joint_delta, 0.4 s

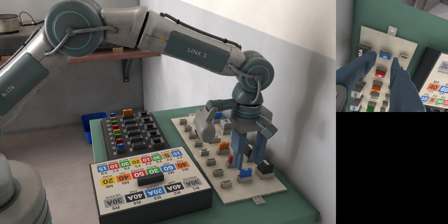R joints 4 43 68 0 69 -105, 700 -48 869, 0 0 -100, -98 -18 0, 39. Torso joints 20. Base. Camera 449 -644 1336, 10 88 -46, 99 -11 0

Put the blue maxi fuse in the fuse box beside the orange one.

R502507493498496499500 B500500500
